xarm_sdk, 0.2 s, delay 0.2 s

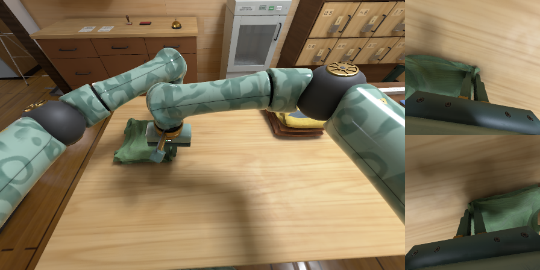R 471 99 21, 7 13 -99, -7 99 13, 8. L 607 104 20, -6 9 -99, 8 -99 -10, 7. Base. Head 0 50. Camera 211 -1 417, 64 0 -77, 0 -100 0
right.set_servo_cartesian([471.1, 99.0, 20.8, 172.7, 4.4, -176.3])
right.set_gripper_position(63)
left.set_servo_cartesian([607.1, 104.5, 19.6, -174.4, 3.2, 4.7])
left.set_gripper_position(56)
base.move(0.0, 0.0, 0.0)
head.move(0.0, 50.0)

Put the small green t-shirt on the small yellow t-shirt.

right.set_servo_cartesian([471.9, 114.6, 60.5, 174.4, 4.6, -176.1])
right.set_gripper_position(48)
left.set_servo_cartesian([608.5, 120.1, 60.2, -176.0, 2.9, 4.6])
left.set_gripper_position(42)
